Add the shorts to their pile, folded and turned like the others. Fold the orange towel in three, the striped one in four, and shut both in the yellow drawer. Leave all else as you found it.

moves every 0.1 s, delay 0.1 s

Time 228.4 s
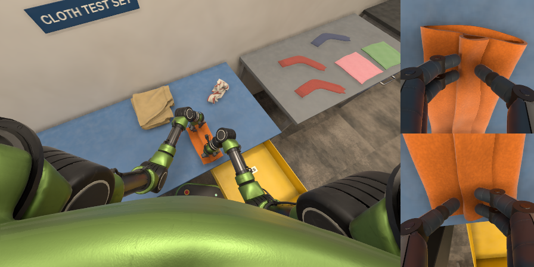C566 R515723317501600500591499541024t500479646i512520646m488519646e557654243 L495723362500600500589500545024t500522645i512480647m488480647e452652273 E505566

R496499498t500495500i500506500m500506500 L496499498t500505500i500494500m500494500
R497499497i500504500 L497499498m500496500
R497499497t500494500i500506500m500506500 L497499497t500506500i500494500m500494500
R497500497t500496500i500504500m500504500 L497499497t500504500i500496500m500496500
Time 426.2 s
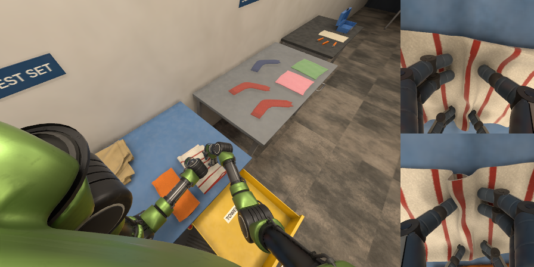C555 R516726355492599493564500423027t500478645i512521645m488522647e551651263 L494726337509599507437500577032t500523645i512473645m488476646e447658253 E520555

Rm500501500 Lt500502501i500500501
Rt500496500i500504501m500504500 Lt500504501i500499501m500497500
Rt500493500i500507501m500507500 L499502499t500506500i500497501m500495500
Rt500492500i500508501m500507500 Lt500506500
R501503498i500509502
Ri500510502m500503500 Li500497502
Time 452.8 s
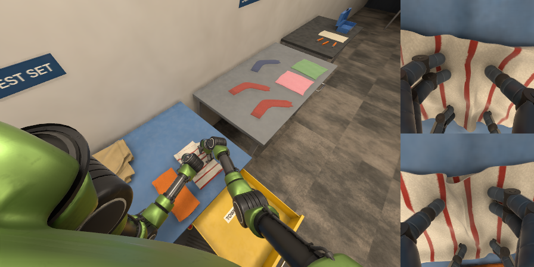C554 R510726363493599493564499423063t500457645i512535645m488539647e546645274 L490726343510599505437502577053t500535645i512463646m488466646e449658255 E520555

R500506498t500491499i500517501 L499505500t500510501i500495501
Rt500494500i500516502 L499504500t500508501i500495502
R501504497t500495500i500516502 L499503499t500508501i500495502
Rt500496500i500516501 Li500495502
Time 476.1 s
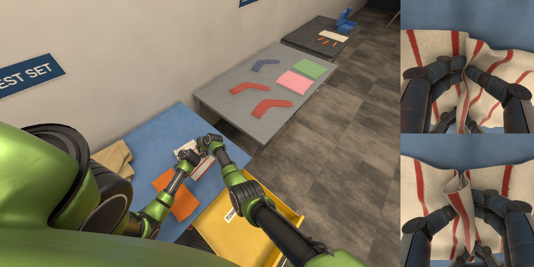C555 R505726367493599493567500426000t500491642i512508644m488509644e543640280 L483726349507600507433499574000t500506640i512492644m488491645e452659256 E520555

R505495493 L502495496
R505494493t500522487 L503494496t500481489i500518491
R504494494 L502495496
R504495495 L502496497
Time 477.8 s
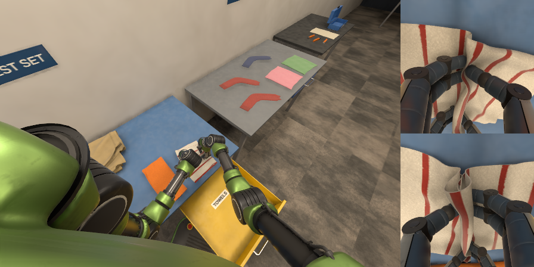C556 R510727358492599493567500426000t500491642i512509644m488509644e547647269 L487727341507600507433499574000t500506640i512492644m488491645e453662249 E520555

B486473500
B493487500
hold
hold
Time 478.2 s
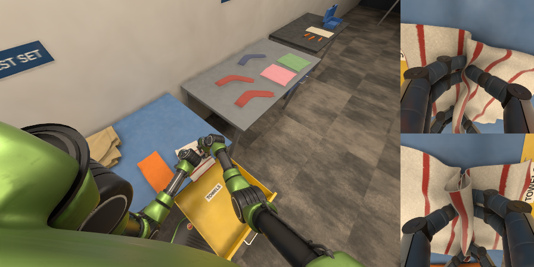C555 R503719362492599493567500425000t500491642i512509644m488509644e540639273 L480719346507599507433499575000t500506640i512492644m488491645e446654254 E520555

hold
hold
hold
hold
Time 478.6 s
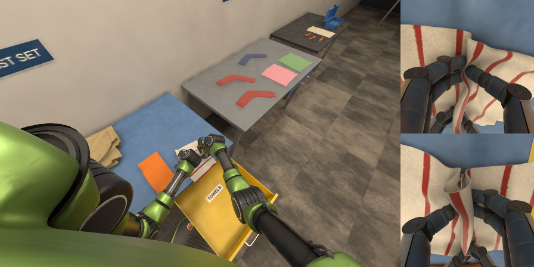C555 R499720363493599493568500427000t500491642i512509644m488509644e539640274 L477720346507600507432500573000t500506640i512492644m488491645e445655253 E520555

hold
hold
hold
R500499499
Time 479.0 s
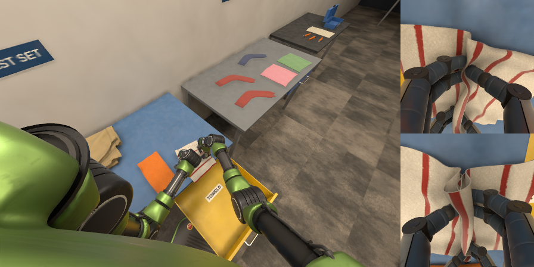C555 R505717362493599493567500426000t500491642i512509644m488509644e543636273 L482717346507600507433500574000t500506640i512492644m488491645e449652253 E520555

hold
hold
hold
hold
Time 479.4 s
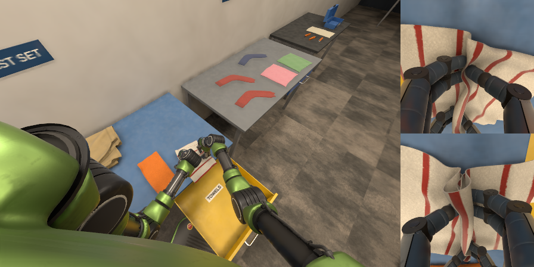C555 R505717362493599493567500426000t500491642i512509644m488509644e543636273 L483717345507599507433500574000t500506640i512492644m488491645e449652253 E520555

hold
R502499498 L502499498
R503499496 L503499496
R504499495 L504499495
R505499495t500521488i500483492 L504499495t500482490i500517492m500518491
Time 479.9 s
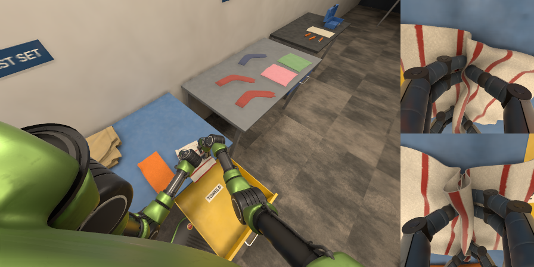C555 R506717361492599493567500426000t500491642i512509644m488509644e543637272 L483717344507599507433500574000t500506640i512492644m488491645e449651253 E520555

R504499495t500520489i500484493m500484492 L504499496t500484492i500516493m500516492
Rm500484493 Lt500485493i500515494m500515493
Rt500514494i500490496m500489496 Lt500491496i500510496m500510496
R501498499t500500501i500501500m500501500 L501499498t500503502i500499500m500499500
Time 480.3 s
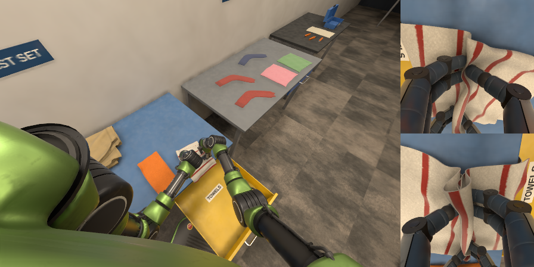C555 R506717360492599493567500426000t500491642i512509644m488509644e544638271 L484717344507599507433499574000t500506641i512492645m488491645e448651253 E520555

Rt500490503i500509502m500509502 L500498498t500512504i500491501m500492501
R501497499t500489503i500510503m500510502 L500497498t500513505i500490502m500492502
R501496499t500486503i500513503m500513502 L500496499t500516504i500487502m500488502
R500495499t500494501i500506501m500506501 L500495499t500507501i500494501m500494501
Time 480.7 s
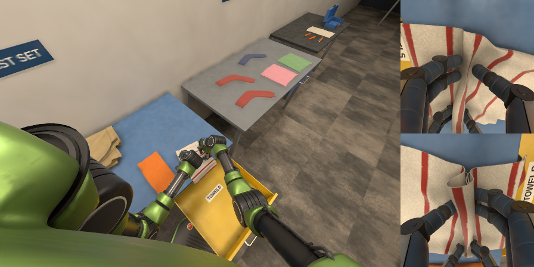C555 R507716360492599493567500426020t500481645i512518647m488518646e544638270 L484716344507599507433499574019t500519646i512483647m488483647e448651252 E520555

R500494499t500493500i500507500m500507500 L500494499t500507500i500493500m500492500
R500493499t500497500i500503500m500503500 L501493499t500502500i500497500m500497500
R500492499t500494500i500506500m500506500 L501492499t500505500i500494500m500494500
R501491498t500497500i500503500m500503500 L501491499t500503500i500496500m500497500
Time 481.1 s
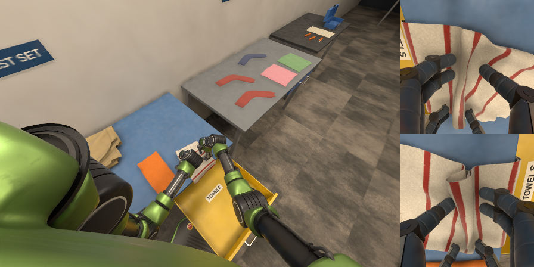C555 R506714360492599493567500426032t500475646i512524647m488524647e544638270 L484714344507600507433500574031t500525646i512477647m488477647e448651252 E520555

R501489498t500495500i500505500m500505500 L500489499t500505500i500494500m500494500
R501487498 L500488499i500497500m500497500
R501485498t500497500i500504500m500504500 L501485498t500504500i500496500m500496500
R501484498t500498500 L501484498i500498500
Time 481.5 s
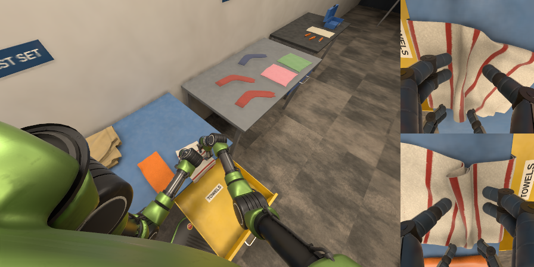C555 R507711360492599493567500426041t500470646i512529647m488529647e545639269 L484711344507599507433500574041t500530646i512472647m488472647e448651252 E520555

R502483497 L502482497
R503482497 L503482496
R504481495 L504482495
R505482494 L506483493
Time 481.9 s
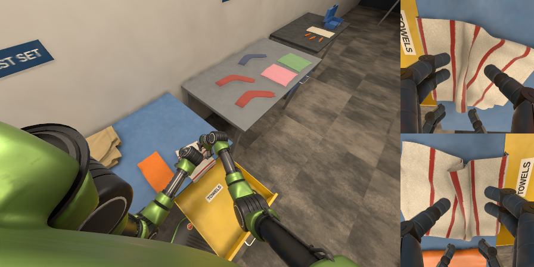C555 R507705359492599493567500426044t500469646i512530647m488530647e545640267 L485705343507599507433499574044t500531646i512470647m488470647e448651252 E520555

R507484492 L507484492
R508487492 L508487491
R506491493 L506491493
hold
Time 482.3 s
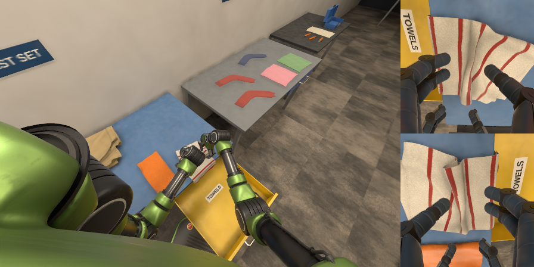C555 R509701357492599493567500426044t500469646i512530647m488530647e546642264 L487701341507599507433499574044t500531646i512470647m488470647e447651252 E520555

hold
hold
hold
R502499498501500501500 L501499496501500501500
R503499496502500502500 L502500493502500502500
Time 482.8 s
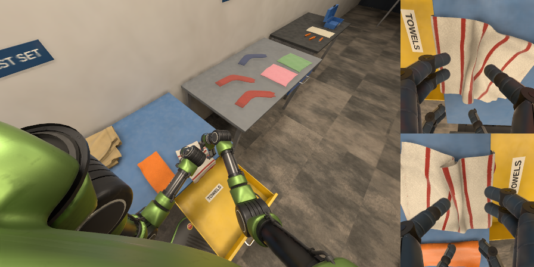C555 R510700357492599493567500426044t500469646i512530647m488530647e547642264 L487700340507599507433499574044t500531646i512470647m488470647e447651252 E520555

R505500494503499503500 L504500488503499502500
R506500492504499503500 L505500486504499503500
R508501491504499503500 L506500484504499503500
R508500491504499504500 L506500483504499504500
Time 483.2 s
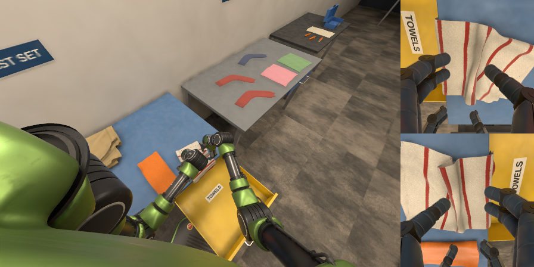C555 R511700355489599497568505426044t500469646i512530647m488530647e548644260 L489700337504599511432494574044t500531646i512470647m488470647e445651250 E520555

R509500491504499504500 L506501482504498504500
R508500491504498504500 L506501482504498504500
R508501491505498504500 L506500483504499504500
R507500491504499504500 L506500484504499503500
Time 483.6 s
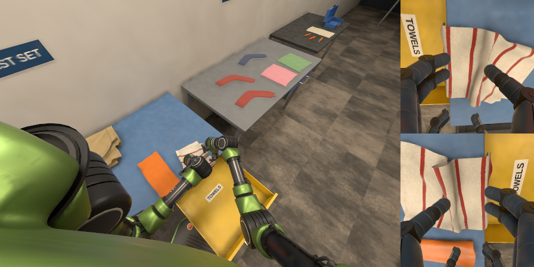C555 R514701353485599501569511428044t500469646i512530647m488530647e551646254 L490701331499599516432488572044t500531646i512470647m488470647e441650249 E520555

R507500492504499504500 L505500486504499503500
R506500493503499503500 L504500488
L503500492502500502500
L501500495501500501500
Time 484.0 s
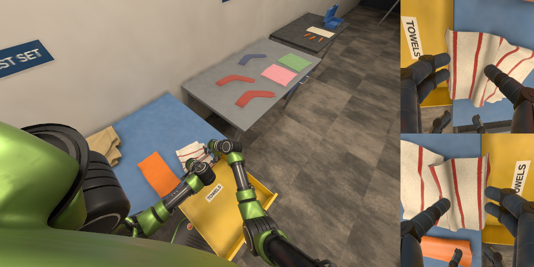C555 R516701351481598505569517429044t500469646i512530647m488530647e552648250 L492701328496598519431483571044t500531646i512470647m488470647e439650250 E520555

hold
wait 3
L501499500
R501499500 B499499502
R501499501500501500500 L501499501 B499498503
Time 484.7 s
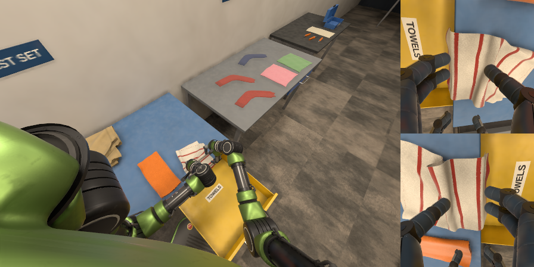C555 R516701351481598505569517429044t500469646i512530647m488530647e552648250 L492701327496598520431483571044t500531646i512470647m488470647e439650249 E520555

R502499502 L501499502500501500500 B498496504
R502499502 L501499503 B498496505
R503500503501502500500 L502500504500502500500 B497495507
R503499504 L501500505500502500500 B497494508
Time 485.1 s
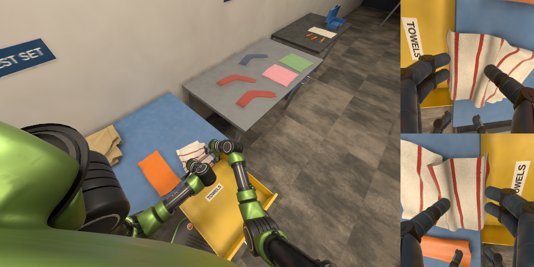C555 R516701351481598505569517429044t500469646i512530647m488530647e553648251 L492701328496598520432483571044t500531646i512470647m488470647e440650249 E520555

R503499505500502500500 L501500506500502500500 B497493509
R504499505500502500500 L502499507500502500500 B497493510
R505499506500503500500 L503499508500503500500 B496492511
R505500506500503500500 L503500510500503500500 B495491511
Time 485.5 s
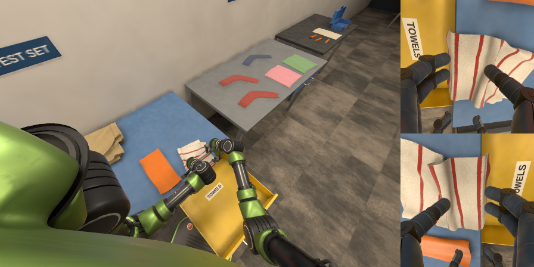C555 R516703352481598505567517427044t500469646i512530647m488530647e552650250 L491703329496598519434483573044t500531646i512470647m488470647e441653248 E520555

R505499507500504500500 L503499510501503500500 B495490512
R505499507 L503499510501503500500 B494489514
R506499508500504500500 L503499511501504500500 B494488515
R507499509501504500500 L504499512500504500500 B494488516
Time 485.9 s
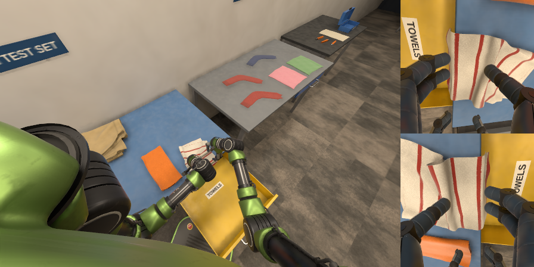C555 R514705362481598506564517425044t500469646i512530647m488530647e549650260 L488705340497598520436483575044t500531646i512470647m488470647e439655255 E520555

R508499509501504500500 L504499513500504500500 B494488516
R508500510500504500500 L505500514500504500500 B493487517
R508500510500504500500 L505500514500505500500 B493486518
R508499510500505500500 L505499514501505500500 B493486519
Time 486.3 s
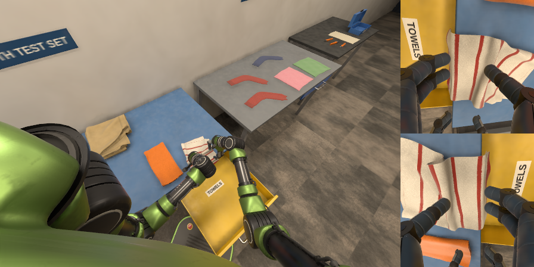C555 R522707360481598507562517423044t500469646i512530647m488530647e556652258 L496707339498598520438483577044t500531646i512470647m488470647e449657252 E520555

R509499510500505500500 L506499514501505500500 B493486519
R509499510500505500500 L506499515501505500500 B493485519
R509499511501505500500 L506499516500505500500 B493485519
R510499511501505500500 L506499516500505500500 B492485520
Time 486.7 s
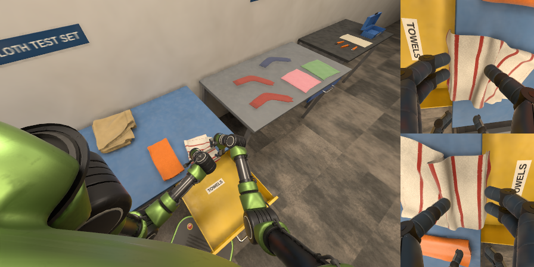C556 R518709363482598507557517420044t500469646i512530647m488530647e550652259 L491709343499598520443483580044t500531646i512470647m488470647e445659253 E520555

R510499511500505500500 L507499516500505500500 B492484521
R510499511500505500500 L507499516500505500500 B492484521
R511499510500505500500 L507499516500505500500 B492484521
R512500510500506500500 L508499516501505500500 B492484521
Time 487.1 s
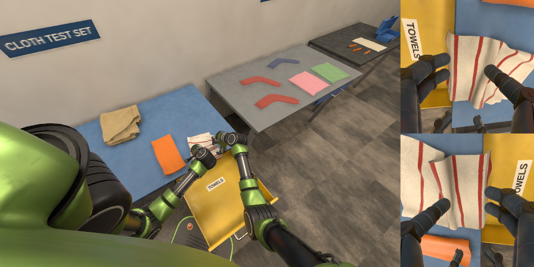C555 R524704369482598508553517417044t500469646i512530647m488530647e554647263 L496705350500598520447483583044t500531646i512470647m488470647e452655257 E520555

R511499510500506500500 L508499516501505500500 B492484521
R511499511501505500500 L508499516501505500500 B492484520
R511499510501505500500 L508499516500505500500 B492484520
R512499510500505500500 L508500515500505500500 B492484521
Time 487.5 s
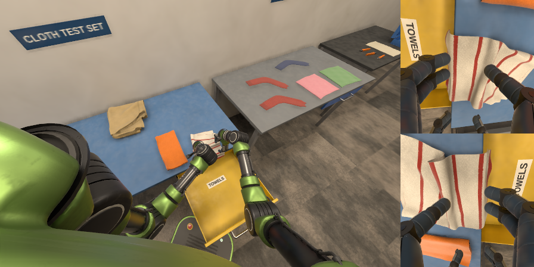C555 R529707371483598510547517414044t500469646i512530647m488530647e555648264 L500707355501598520453483586044t500531646i512470647m488470647e455658260 E520555

R512499509500505500500 L509499515500506500500 B492485521
R511499509500505500500 L509499515500505500500 B493485520
R511499509500505500500 L509499514500505500500 B493485519
R511499509500505500500 L509499514500505499500 B493485519
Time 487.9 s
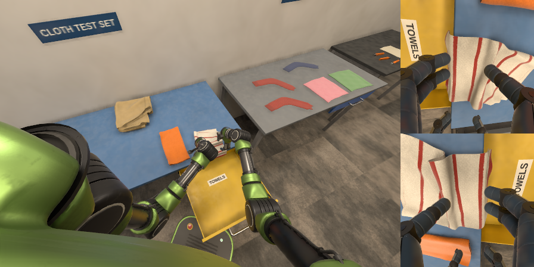C555 R534706376483598511542517411044t500469646i512530647m488530647e556647268 L504706361502598520459483589044t500531646i512470647m488470647e458657266 E520555

R511499508500505500500 L509499513501505500500 B493486518
R511498507501505499500 L508499512501505500500 B493487518
R510499507501505499500 L508499512501504500500 B493487517
R509500507500504500500 L508499511500504499500 B493487516
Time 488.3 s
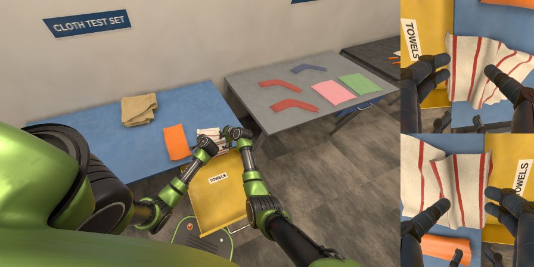C555 R536708376484598512536517408044t500469646i512530647m488530647e553647267 L504708364503598520465483592044t500531646i512470647m488470647e457658267 E520555

R509500506500504500500 L508499511500504500500 B494488515
R510499506500504500500 L508499510500504500500 B495489515
R509499505 L507499510500504500500 B495489514
R508499506500503500500 L506500509 B495490513
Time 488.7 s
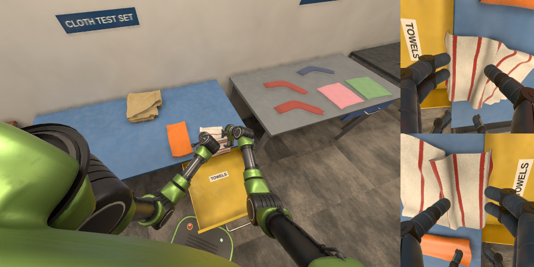C555 R540707382484598512533517407044t500469646i512530647m488530647e557645273 L508707370504598520467483593044t500531646i512470647m488470647e462657272 E520555

R508499504500503500500 L507499508500503500500 B495491512
R507498503500503500500 L506499507 B496492511
R506499503500503500500 L505499506500503500500 B496493510
R505499503 L505500505 B497493509
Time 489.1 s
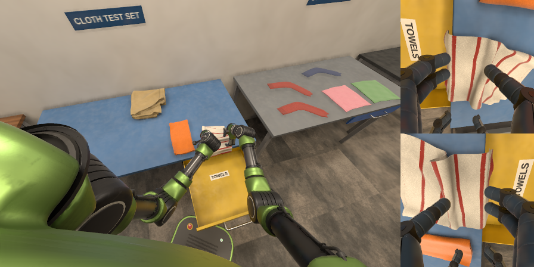C556 R540709380485598513529517406044t500469646i512530647m488530647e554647270 L508709370505598519471483594044t500531646i512470647m488470647e460659272 E520555

R504500503500502500500 L504499505501502500500 B497494507
R504499502 L504499504501502500500 B497495506
R504499501 L503499503 B498496505
R502498501501501500500 L502499502 B499497504
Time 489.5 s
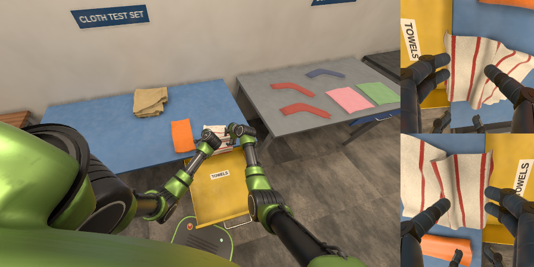C554 R548706390485598513525517405044t500469646i512530647m488530647e558643279 L515706381505598519475482595044t500531646i512470647m488470647e465655284 E520555

R502499500 B499498503
R501500500500501500500 L501500501
hold
R500499499
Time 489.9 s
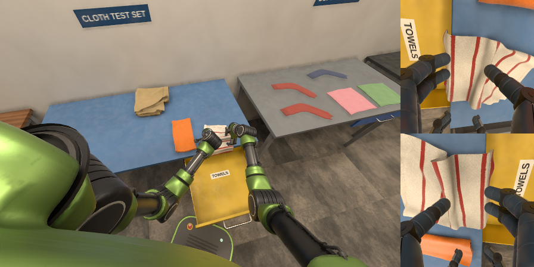C555 R546708383485598514526517405044t500469646i512530647m488530647e557645273 L513708375505598520474482595044t500531646i512470647m488470647e464657277 E520555

hold
L500499499500501500500
hold
hold
hold
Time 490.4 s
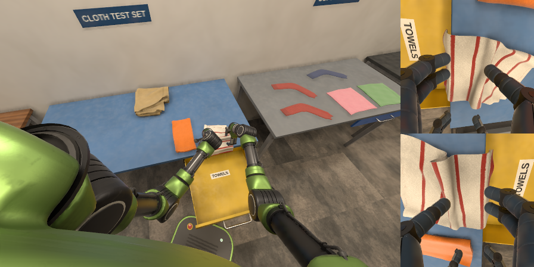C555 R546708383485598513526517405044t500469646i512530647m488530647e557645273 L513708375505598519475482595044t500531646i512470647m488470647e464657277 E520555

R501499496502500500500t500499500m500501500 L501499496502500500500t500501500i500499500m500499500
R502499493504500501500t500498500i500501500 L503499493504500501500i500498500
R504499489506500502500 L504499490506500501500
R504500487507500502500t500498500i500502500m500502500 L505499489507500502500t500502500i500498500m500498500
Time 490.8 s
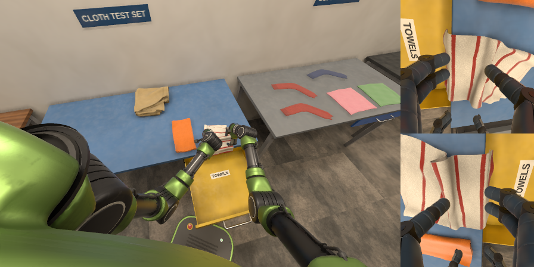C555 R546708382484597517525520405046t500468646i512531647m488531647e558647270 L514708373505597523475479595046t500532646i512469647m488469647e464657275 E520555

R505499487508501502500 L505499488508500502500
R505500487508501502500i500502500m500502500 L506500487508500502500i500498500m500498500
R505500486509501502500t500499500 L506500486509500502500
R505500485510500503500t500498500i500502500m500502500 L506500486510501502500t500502500i500498500m500498500
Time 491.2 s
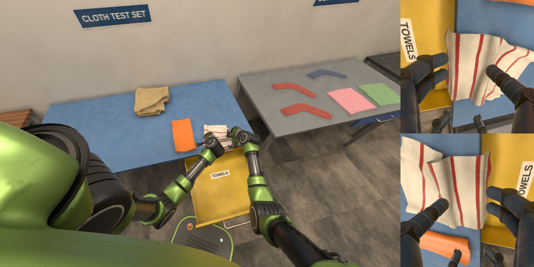C555 R548708379482595525524529407049t500467646i512532647m488532647e558651262 L516708370503595531475470592049t500533646i512467647m488468647e462658271 E520555

R505500484511500503500 L506500485510501503500
R506500484511500503500t500498500i500502500m500502500 L506500485511501503500i500498500m500498500
R505500484511500503500 L506500485511500503500i500499500
R505500485511501503500i500502500 L506501485511500503500t500502500i500498500m500498500
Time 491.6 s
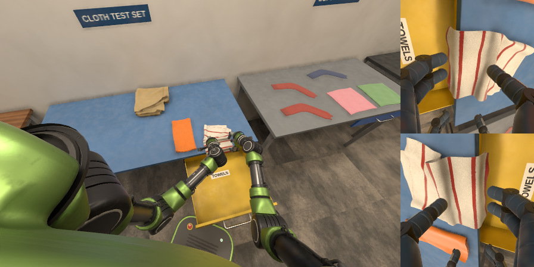C555 R550708374479591537523541412052t500465646i512534647m488534647e559655252 L518708366500591542477459588052t500535646i512466647m488466647e459659267 E520555

R505500485512501503500t500499500m500501500 L505500486512500503500i500499500
R505500485512501503500t500498500m500502500 L505500486512501503500i500498500m500498500
R505500485512501503500 L504500486512501503500
R504500486512500503500t500498500i500502500m500502500 L504500486512501503500t500502500i500498500
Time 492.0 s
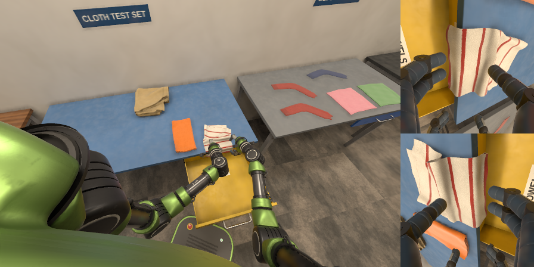C555 R551708370477584548521553418055t500463646i512535647m488535647e559657243 L519708362497584554480447582055t500536646i512465647m488464647e457659264 E520555

R503500487512500503500 L504500487512500503500m500499500
R503500487513500503500m500502500 L504500488513500503500i500498500m500498500
R503501488514501503500t500499500 L503501489514500503500
R502502488516500504500t500498500i500502500m500502500 L502502489516500504500t500501500m500498500
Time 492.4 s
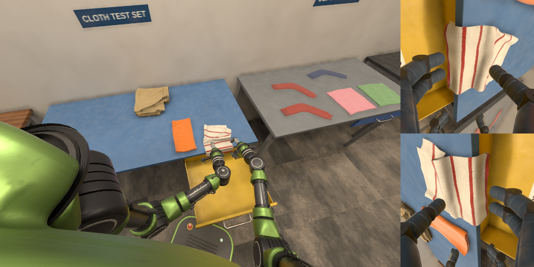C555 R552708366474576560519565426057t500462646i512537647m488537647e559658236 L521708359494575565482435574058t500538646i512463647m488463647e456659263 E520555

R502502489517500504500 L502502490517500504500i500499500
R502502490518500504500t500498500i500502500m500502500 L502502490517500504500t500502500i500498500m500498500
R503502492518501504500 L502502491517501504500
R502502493517501504500i500502500 L502503492516501504500t500502500i500498500m500498500
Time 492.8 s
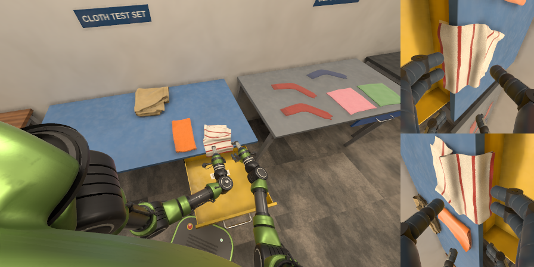C555 R553709363471562573515578440061t500460646i512538647m488539647e558659232 L521709356491561578485421560061t500539646i512462647m488461647e457659264 E520555

R502502494516501504500t500499500m500501500 L501503493515500503500
R502502494514500504500t500498500i500502500m500502500 L501502494514500503500t500502500i500498500
R502502495513500503500 L501502495512500503500m500499500
R502501496511500502500t500499500m500501500 L500502495510500503500i500499500
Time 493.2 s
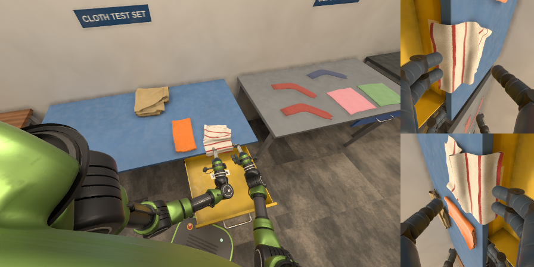C555 R553710362468548582512588453064t500459646i512540647m488540647e558659232 L522709354489547587489412546064t500541646i512460647m488460647e460659265 E520555

L500501497507500501500
R500500498504500501500
hold
hold
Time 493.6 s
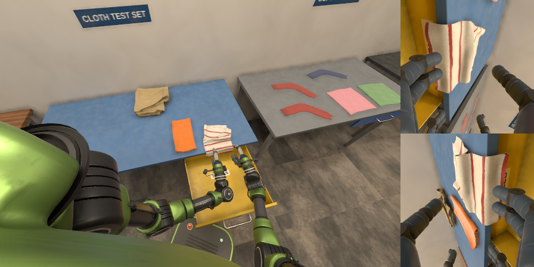C555 R554710361468542585510591459065t500459646i512540647m488540647e559659234 L522710354489542590490409541065t500542646i512460647m488460647e462659265 E520555

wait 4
R498499499
hold
hold
hold
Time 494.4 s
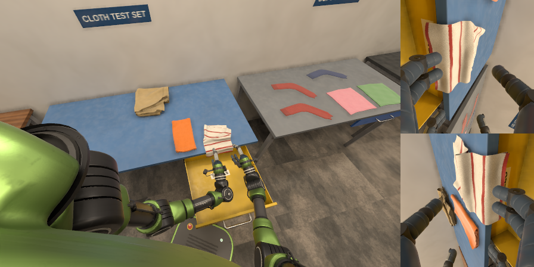C555 R553710361468542585510591459065t500459646i512540647m488540647e559659234 L522710354489542590490409541065t500542646i512460647m488460647e462659266 E520555

hold
R500502500 L500502499
R500508500e500508501 L500508499e501508500
R500516500e500517500 L500516499e500517500
R500525499e500525501 L500525499e501525500
R499532499e501527503 L499532500e503527501
